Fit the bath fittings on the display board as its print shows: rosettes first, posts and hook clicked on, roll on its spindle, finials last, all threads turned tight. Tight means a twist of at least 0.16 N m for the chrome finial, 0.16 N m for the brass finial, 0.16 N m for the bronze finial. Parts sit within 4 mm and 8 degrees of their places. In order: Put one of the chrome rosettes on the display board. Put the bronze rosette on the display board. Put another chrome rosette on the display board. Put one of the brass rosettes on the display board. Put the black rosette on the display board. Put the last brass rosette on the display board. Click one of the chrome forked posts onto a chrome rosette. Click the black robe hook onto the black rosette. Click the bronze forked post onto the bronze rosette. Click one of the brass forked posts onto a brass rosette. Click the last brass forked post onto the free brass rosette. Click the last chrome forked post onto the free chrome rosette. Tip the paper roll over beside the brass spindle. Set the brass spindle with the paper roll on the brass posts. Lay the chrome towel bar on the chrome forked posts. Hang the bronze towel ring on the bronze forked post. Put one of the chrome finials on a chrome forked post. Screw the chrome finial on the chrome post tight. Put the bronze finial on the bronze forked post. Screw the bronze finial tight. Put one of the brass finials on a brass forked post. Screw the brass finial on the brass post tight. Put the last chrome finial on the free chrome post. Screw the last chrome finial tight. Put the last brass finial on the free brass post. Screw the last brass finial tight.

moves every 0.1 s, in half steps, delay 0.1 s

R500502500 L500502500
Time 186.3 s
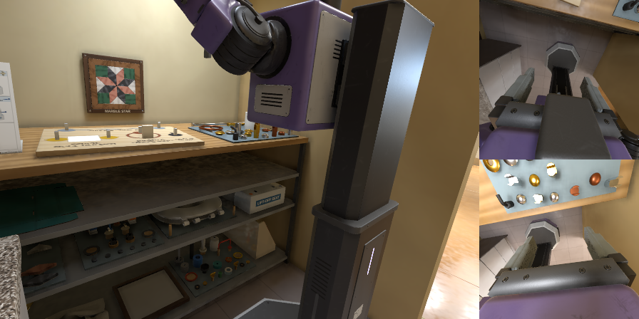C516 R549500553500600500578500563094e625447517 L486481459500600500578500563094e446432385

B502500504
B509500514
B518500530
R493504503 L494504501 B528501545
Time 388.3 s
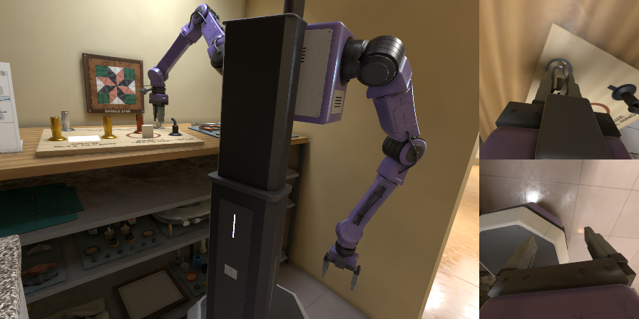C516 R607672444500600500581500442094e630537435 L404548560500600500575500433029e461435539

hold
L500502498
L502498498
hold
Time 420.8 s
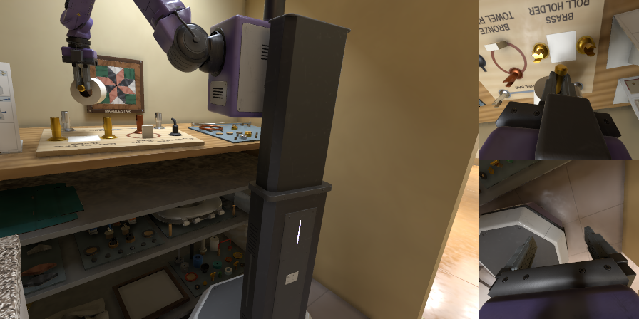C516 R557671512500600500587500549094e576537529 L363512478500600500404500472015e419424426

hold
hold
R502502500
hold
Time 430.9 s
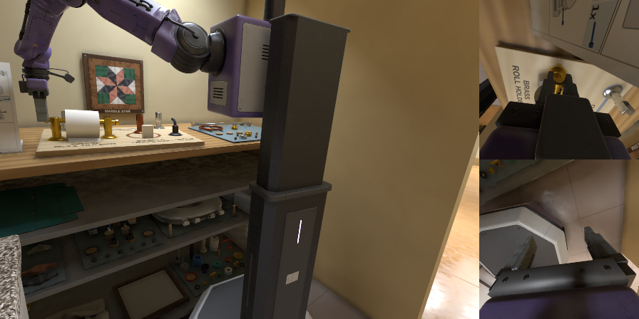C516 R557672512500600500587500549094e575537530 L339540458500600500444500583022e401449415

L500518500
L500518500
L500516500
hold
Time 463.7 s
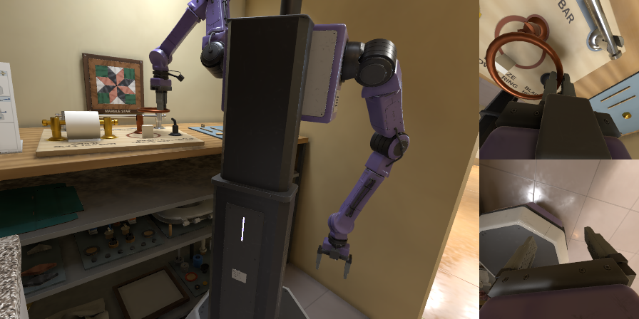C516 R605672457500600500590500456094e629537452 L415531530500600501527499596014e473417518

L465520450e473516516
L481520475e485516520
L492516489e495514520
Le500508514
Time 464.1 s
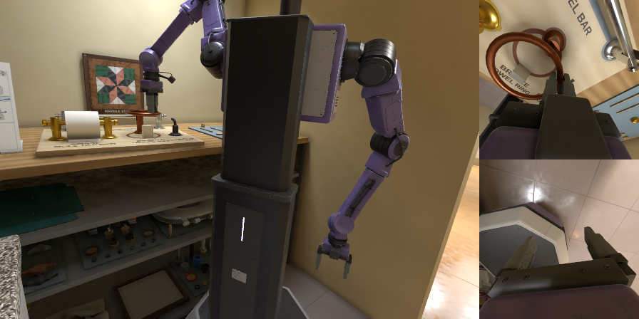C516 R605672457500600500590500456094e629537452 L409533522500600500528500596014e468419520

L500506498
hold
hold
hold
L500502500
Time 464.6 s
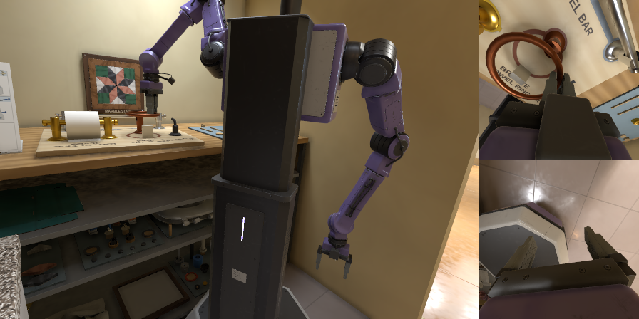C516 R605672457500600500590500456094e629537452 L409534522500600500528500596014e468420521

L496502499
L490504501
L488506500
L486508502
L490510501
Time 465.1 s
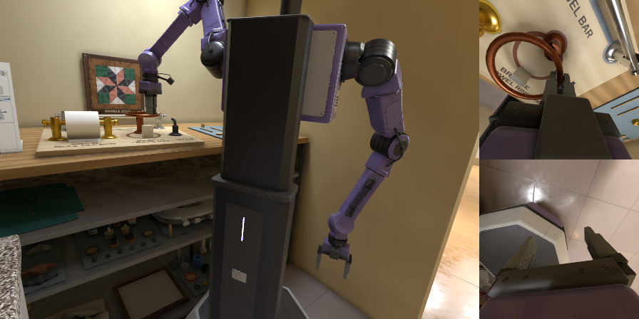C516 R605672457500600500590500456094e629537452 L407535522500600500528500596014e467420522

L494514499
L498516500
L500516500
L502516500
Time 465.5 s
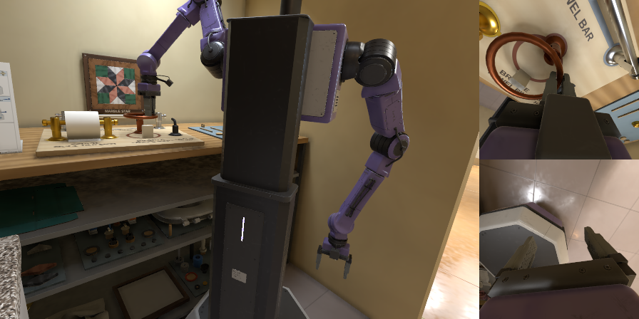C516 R605672457500600500590500456094e629537452 L406537522499600500527500596014e464421522

L500518500
L498500502500500500500
L498496502
hold
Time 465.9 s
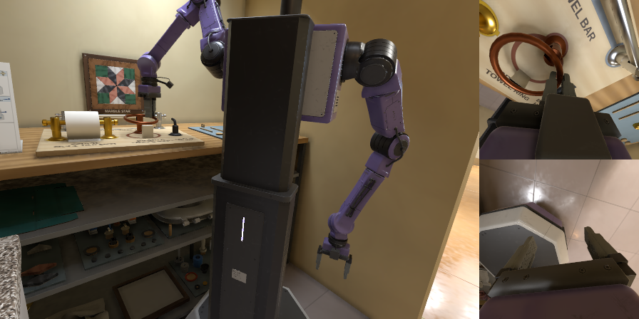C516 R605672457500600500590500456094e629537452 L406538522499600500527500596014e464421522

hold
hold
hold
L500492498493500491500
L502482498486502484500
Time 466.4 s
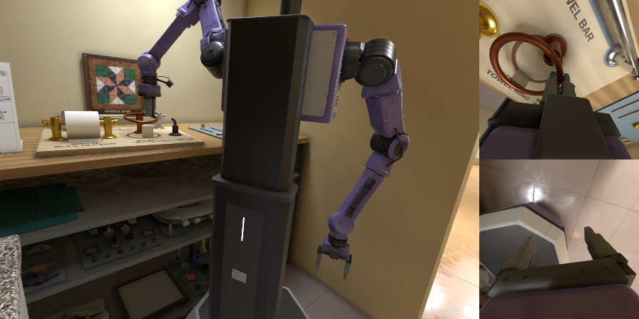C516 R605672457500600500590500456094e629537452 L406537522499600500527500596014e464421522

L502478498483502481500
L500482498482502485500
L500488498487500490500
hold
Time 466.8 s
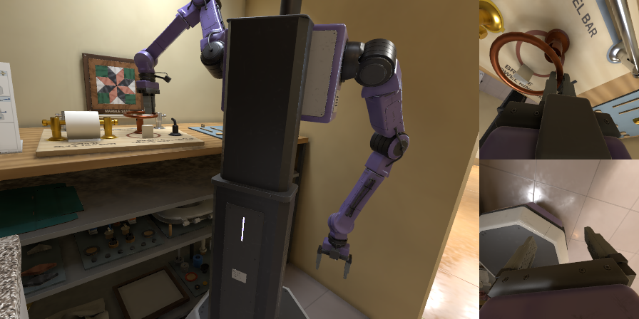C516 R605672457500600500590500456094e629537452 L407534522508599492528506596014e464423525

L500496500496500497500
hold
hold
hold
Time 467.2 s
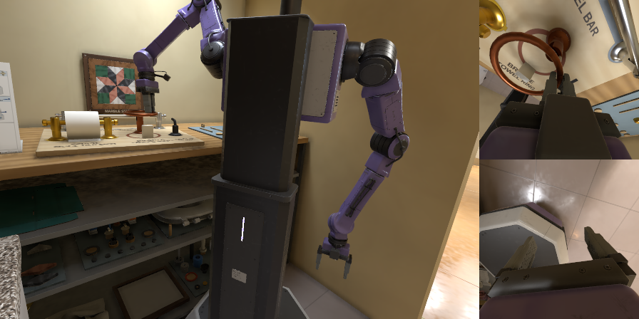C516 R605672457500600500590500456094e629537452 L407533522510599489528507596014e464424526

hold
L502506498
L502510498498500500500
L502514498
L500516500
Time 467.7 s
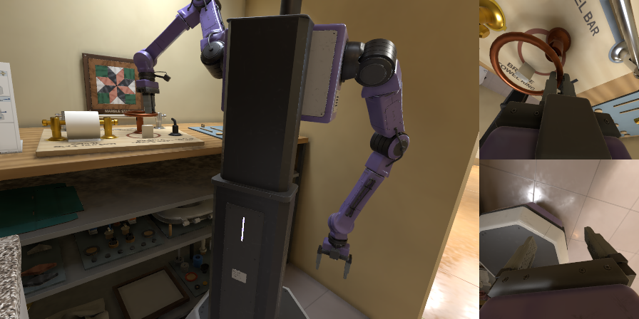C516 R605672457500600500590500456094e629537452 L407534522510599489528508596014e464425526

L500516500
L500516500
L500516500
L500516500
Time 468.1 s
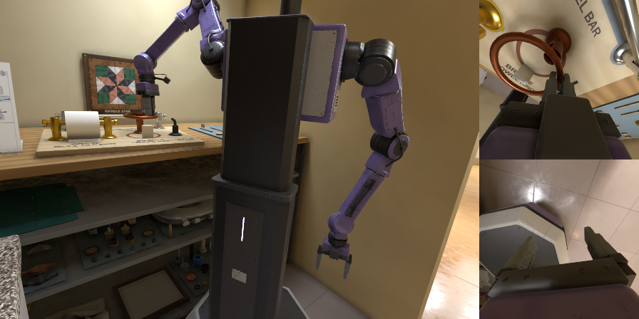C516 R605672457500600500590500456094e629537452 L407536522510599489528508596014e463425527

L500498500
hold
L498492502
hold
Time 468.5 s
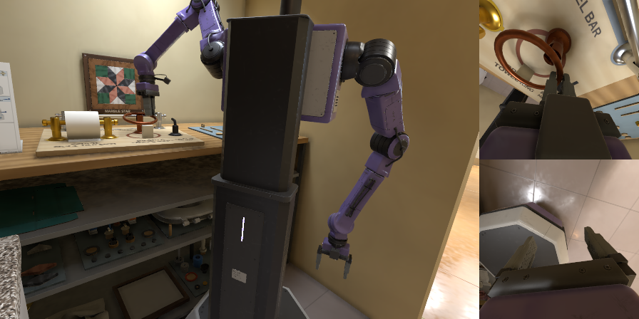C516 R605672457500600500590500456094e629537452 L407536522510599488528508596013e463425527

hold
hold
L502496498491500495500
L502492498484500488500
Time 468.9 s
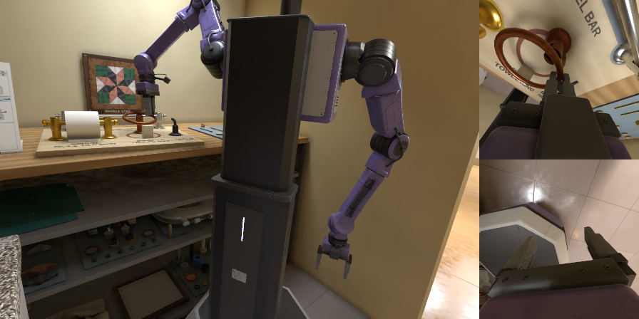C516 R605672457500600500590500456094e629537452 L407536522511599488528509595013e463425527

L504488499476500484500
L504486501476500482500
L502490500480500487500
L502492500487500490500
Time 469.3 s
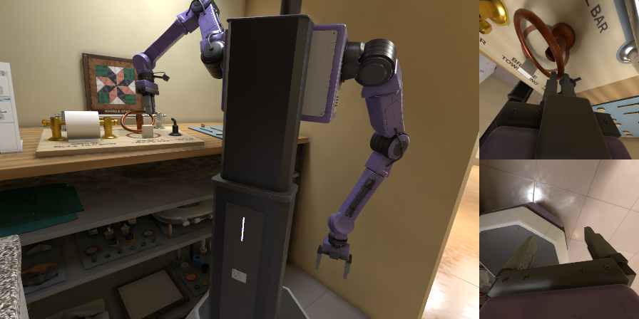C516 R605672457500600500590500456094e629537452 L407534522519595476530518594012e462429531

L500496498491500495500
hold
L500498500
hold
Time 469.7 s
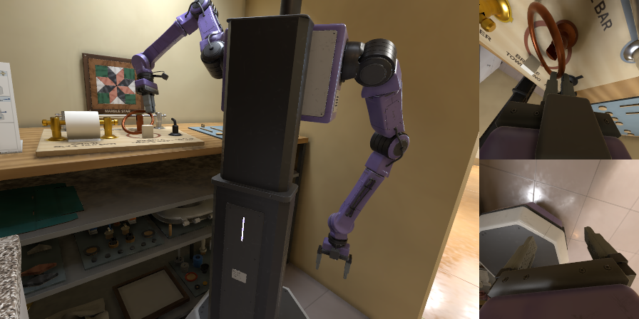C516 R605672457500600500590500456094e629537452 L407533522522594472530521593011e461430531

hold
hold
L500474498
L500448498
L500420498
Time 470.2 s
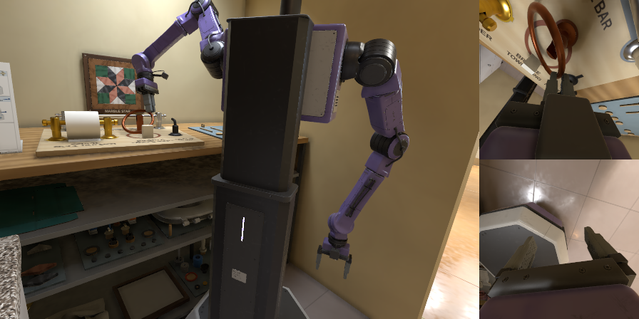C516 R605672457500600500590500456094e629537452 L407530522522594472530521593011e462429531

L502410498
L504404501
L509406507
L523412524498502498500e545476482
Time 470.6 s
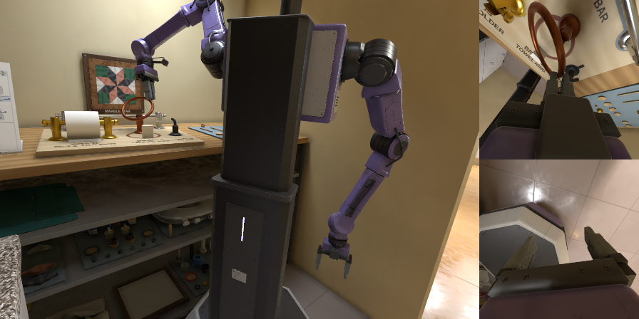C516 R605672457500600500590500456094e629537452 L408515522522594472530521593011e468423526

L538422542497504495500e548482487
L559444565495508493500e551490495
L575468582495510491500e549496499
L585486593495512491500e546500505
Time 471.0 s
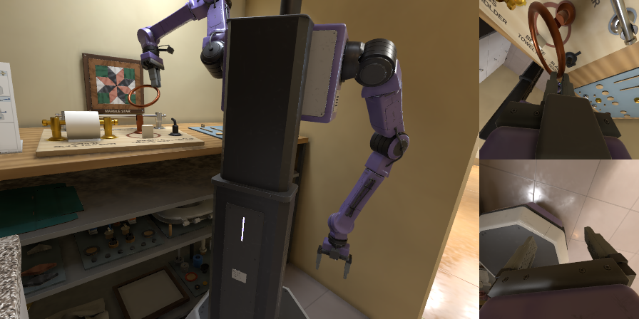C516 R605672457500600500590500456094e629537452 L414505529523593470533521592011e474421525

L589496598495512491500e541504508
L591500598495512491500e535506509
L593502598495512491500e529510510
L593502598496512489500e523510511
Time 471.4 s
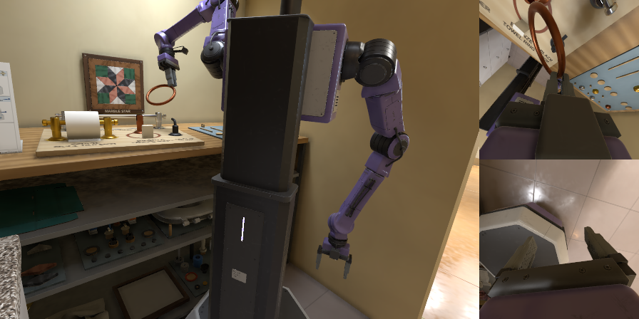C516 R605672457500600500590500456094e629537452 L428504544525591466540522589011e481421526

L592500600496512489500e518514515
L592502600496510489500e512516518
L592502600497510492500e509518522
L592502600497510492500e502520525
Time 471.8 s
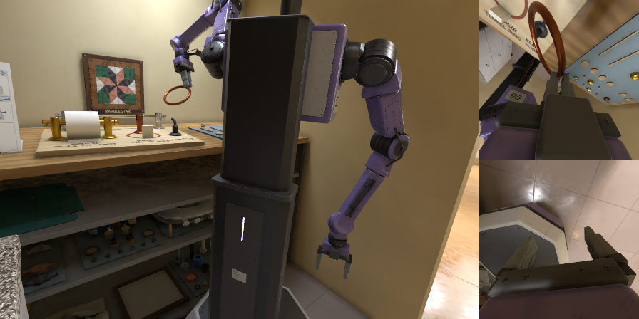C516 R605672457500600500590500456094e629537452 L442504560527588462547522586011e485424528

L592502600497512492500e498524528
L592502600496512489500e491530533
L592502600496512489500e489536537
L590508600496512489500
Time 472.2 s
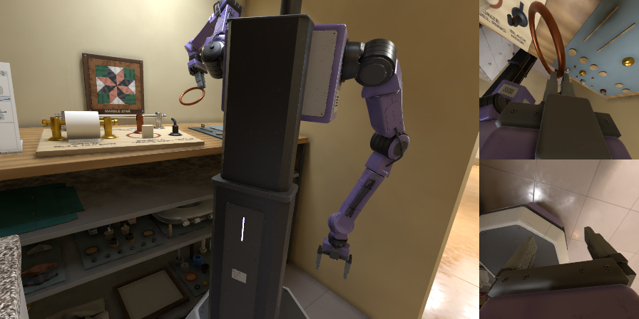C516 R605672457500600500590500456094e629537452 L458503577529586457554522581011e485429534

L589518596496512489500
L582538587497510492500
L570558575499508492500
L549578554
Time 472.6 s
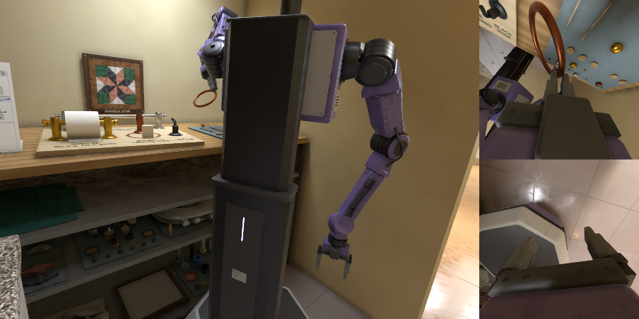C516 R605672457500600500590500456094e629537452 L471508592530583453560522577011e482438542

L530588533e507560537
L514580516e510548528
L505564507
L502540502
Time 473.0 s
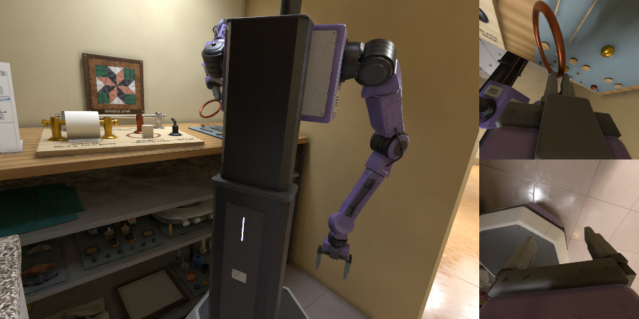C516 R605672457500600500590500456094e629537452 L475519596531583453561521576011e483445546

L500524500
hold
hold
L500504500
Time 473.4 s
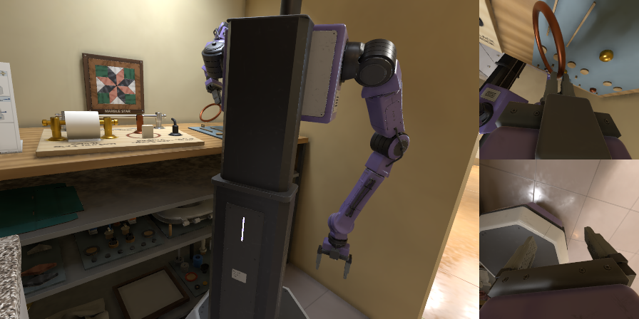C516 R605672457500600500590500456094e629537452 L475523596531583454561520577011e484447547

hold
hold
hold
L498520498
L495540495498500500500
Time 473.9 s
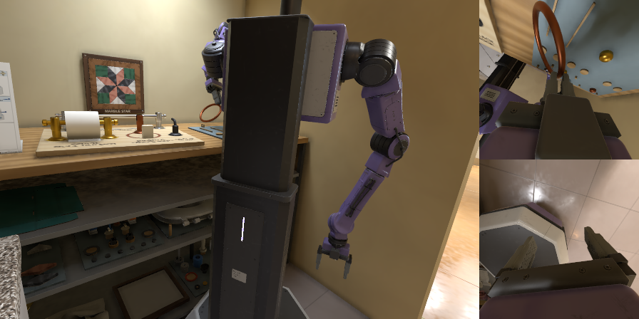C516 R605672457500600500590500456094e629537452 L475523596531583454561520577011e484448547

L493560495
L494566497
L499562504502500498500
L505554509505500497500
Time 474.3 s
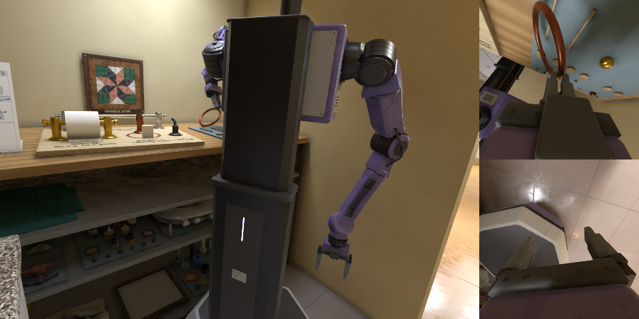C516 R605672457500600500590500456094e629537452 L474530596531583453561521577011e483451549

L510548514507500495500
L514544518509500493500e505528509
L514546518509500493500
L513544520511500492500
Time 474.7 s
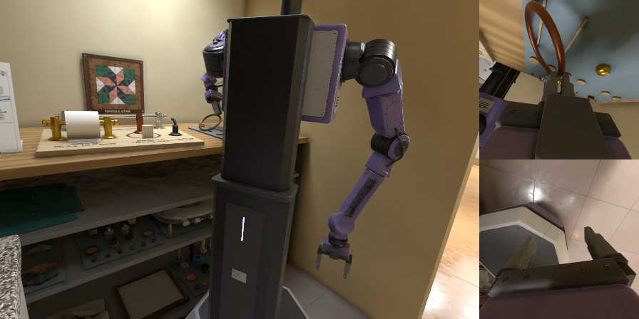C516 R605672457500600500590500456094e629537452 L476538597533583455562517577011e483456551

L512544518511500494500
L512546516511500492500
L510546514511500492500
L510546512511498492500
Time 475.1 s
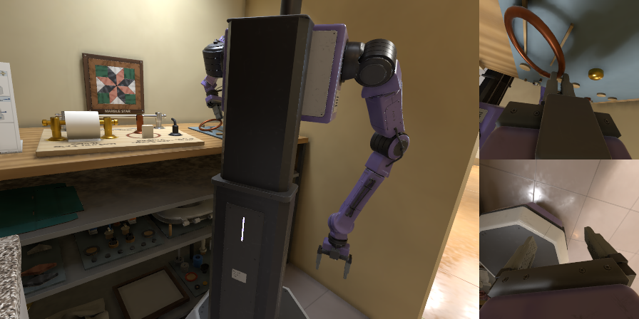C516 R605672457500600500590500456094e629537452 L478545600536584460562510578011e483461552

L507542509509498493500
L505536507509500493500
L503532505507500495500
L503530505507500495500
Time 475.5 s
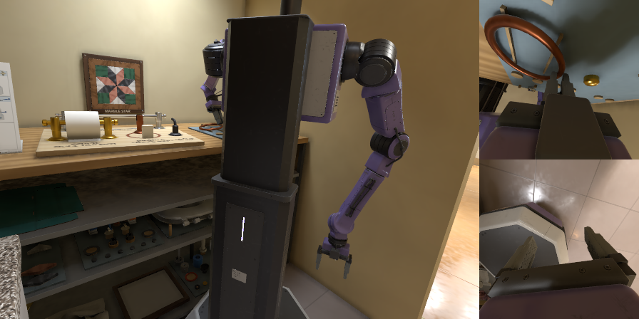C516 R605672457500600500590500456094e629537452 L479551602540584464562504578011e483464553

L502522502
L502514502505500497511
L500506500502500498500
hold
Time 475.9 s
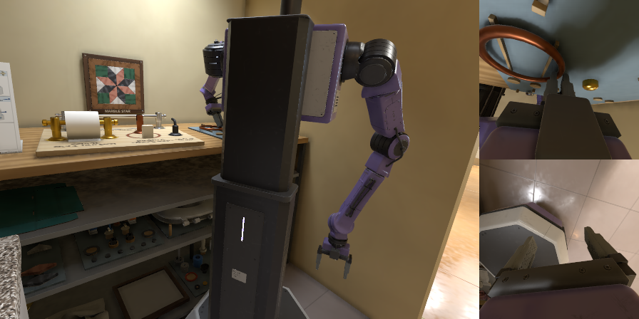C516 R605672457500600500590500456094e629537452 L479555602542584467562500578022e482466553

L500504500
hold
L500500500505500507500
L500500502508500511500
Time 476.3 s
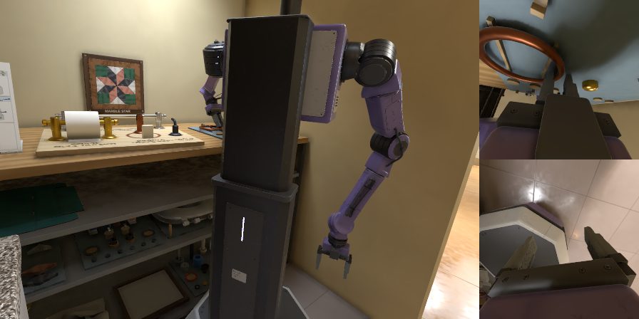C516 R605672457500600500590500456094e629537452 L479555602542584467562500578022e482466553

L497500504514500516500
L495500503514500518500e546474491
L495500503516500518500
L493500503516500518500
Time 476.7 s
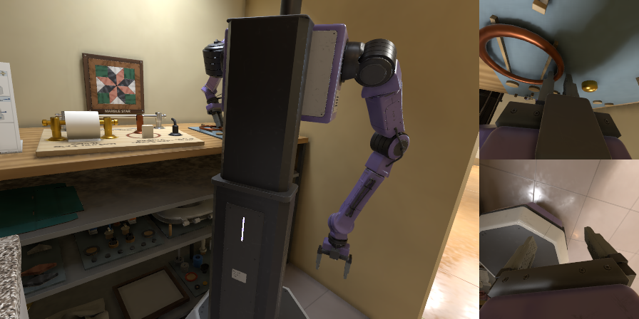C516 R605672457500600500590500456094e629537452 L479555603535590473562500578022e489461552

L493500503515500520500
L493500505517500523507
L493498507520500527500
L493498507524500530500
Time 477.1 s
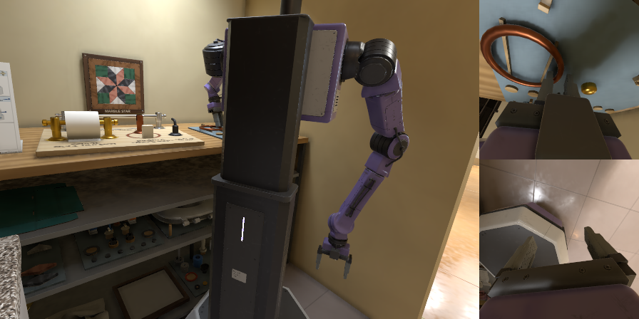C516 R605672457500600500590500456094e629537452 L478555603526594480562500578029e494458550

L491496507526500532500
L491496507526500532500e578488467
L491496507520500527500e565496471
L491498505515500520500
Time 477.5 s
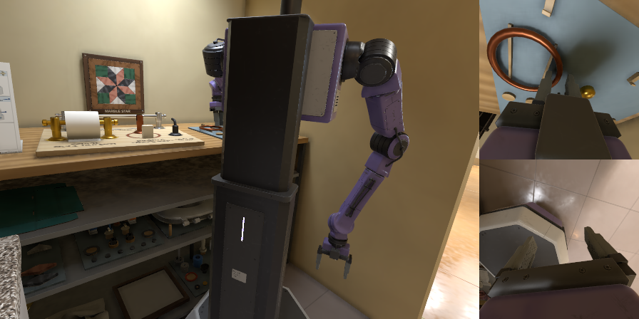C516 R605672457500600500590500456094e629537452 L477554605510599493562500578029e505455546

L495500503510500514500
hold
L498502502503500505500
hold
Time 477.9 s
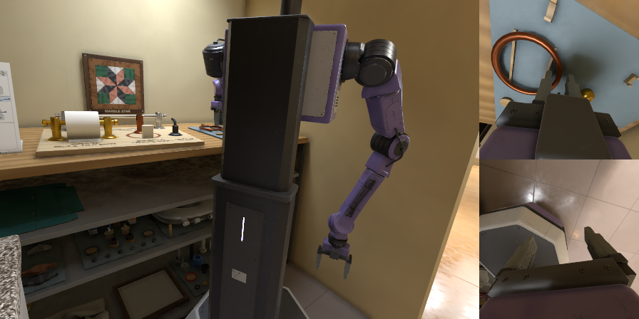C516 R605672457500600500590500456094e629537452 L476553605500600500562500578029e512455543

hold
hold
L505504495500514500500
L510506489500528500500
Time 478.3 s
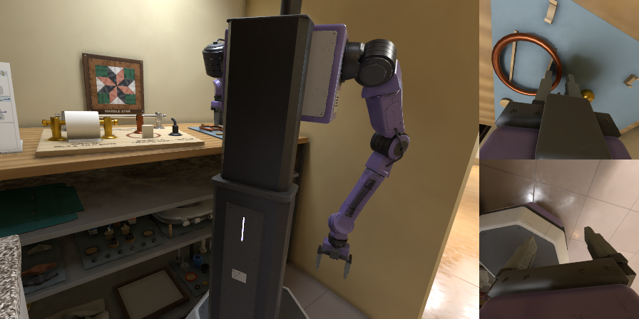C516 R605672457500600500590500456094e629537452 L476554605500600500563500578029e512455543

L514508484500540500500
L517510482500546500500
L514518484500540500500
L512524488500532500500e510506497
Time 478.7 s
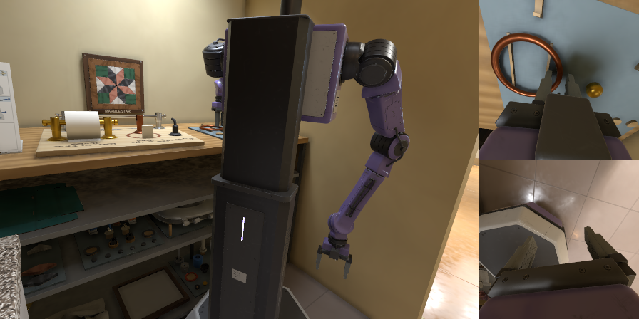C516 R605672457500600500590500456094e629537452 L478555603500600500579500562029e513454542

L507522491
hold
L500506498500504500500
L500502500500502500471
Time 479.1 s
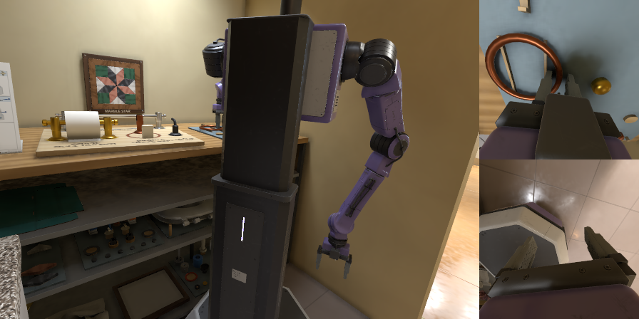C516 R605672457500600500590500456094e629537452 L479557602500600500584500555029e514455542

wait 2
L500502500
L500500500
L500486500
L500470500
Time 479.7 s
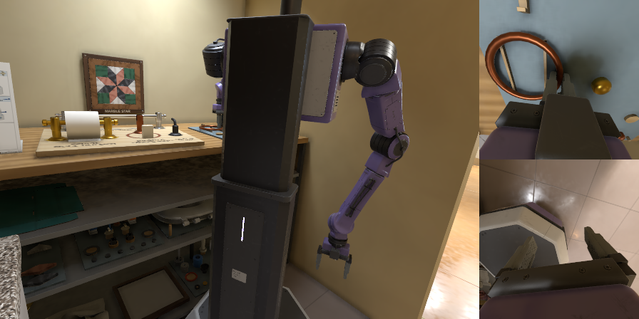C516 R605672457500600500590500456094e629537452 L479557602500600500584500554013e514455542

L500458500
L500458498
L500470498
hold
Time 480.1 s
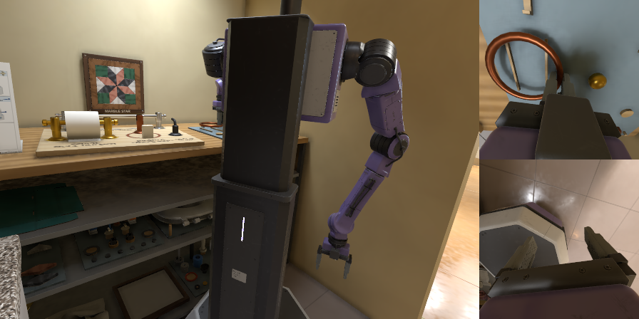C516 R605672457500600500590500456094e629537452 L479551602500600501584500555013e515451540

hold
hold
L500500500
hold
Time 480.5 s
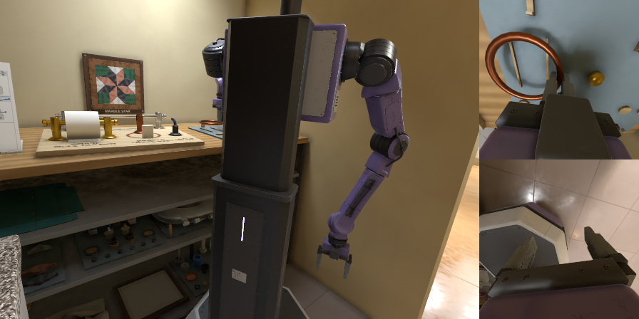C516 R605672457500600500590500456094e629537452 L479550602500600500584500554013e514451540

L497486495500496500500
L489462490500490500500
L468442471500484502500e503462476
L441434447500478502500e498452471
L414442423498474502500e492450473
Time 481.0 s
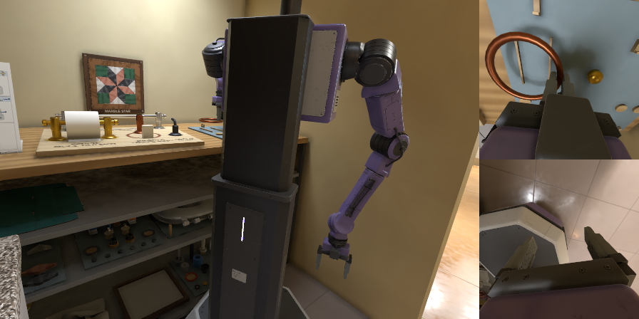C516 R605672457500600500590500456094e629537452 L478546601500600501582500558013e514447538

L398456408498472500500e481452479
L389470403498472500500e474458486
L385480400498472500500e467464491
L385486398498474502500e462470496
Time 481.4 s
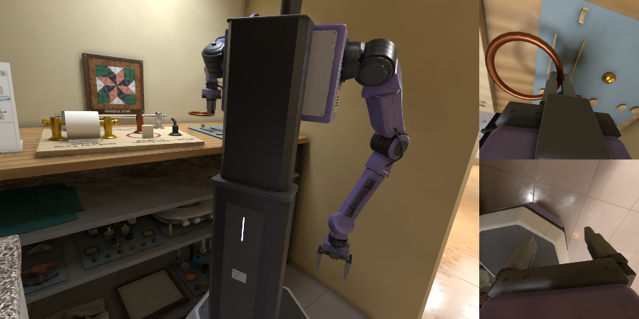C516 R605672457500600500590500456094e629537452 L463537588500600500572500569013e512440534

L386488396498474502500e455474502
L386488396500474502500e451476503
L386490396500474502500e445478506
L386490394500474502500e440482507
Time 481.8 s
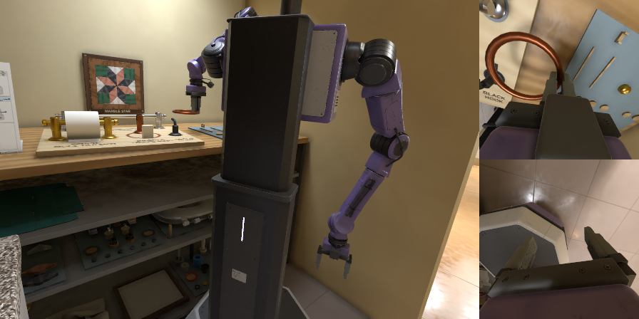C516 R605672457500600500590500456094e629537452 L445535572500600500562500579013e505435534

L388490393498474502500e434484509
L391488391498474502500e430488508
L395488390498474502500e426490507
L402488385500474502500e427492503
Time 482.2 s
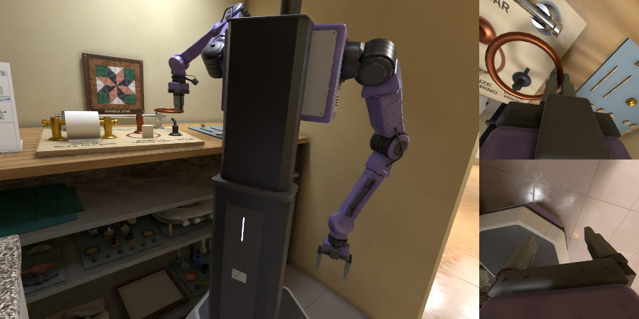C516 R605672457500600500590500456094e629537452 L427533555500600500550500587013e495432535

L409490378500474502500e427492501
L427494374500474502500e434492496
L449500375498476502500e444494494
L471510395498480502500e458496494
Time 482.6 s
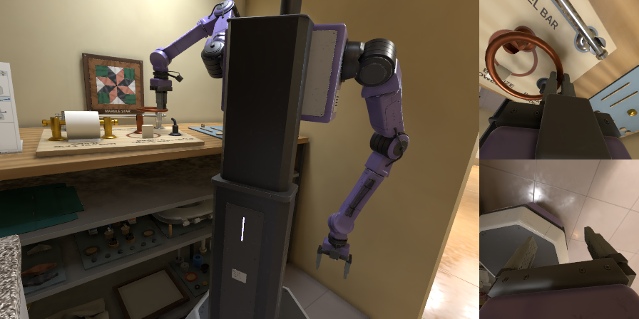C516 R605672457500600500590500456094e629537452 L413531537500600501537500593013e483430536

L486520427e468502499
L494524461e477506503
L496522483
hold
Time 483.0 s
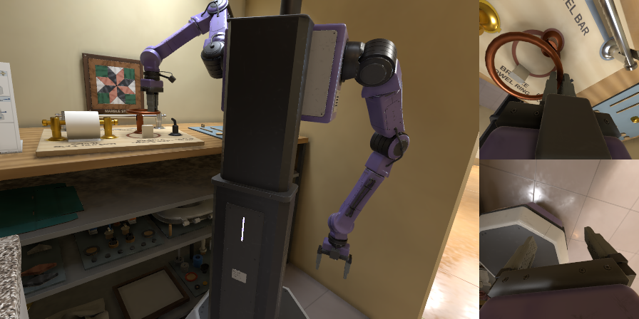C516 R605672457500600500590500456094e629537452 L409533523499600500529500596013e476430535

L500508498
hold
hold
hold
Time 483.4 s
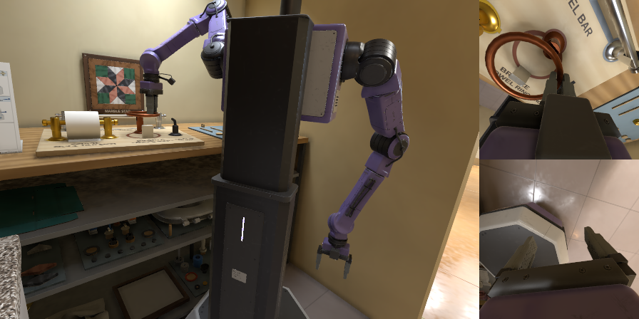C516 R605672457500600500590500456094e629537452 L409535522499600500529501596013e476430535

hold
L500504500
L500506498
L502510498
L502514498
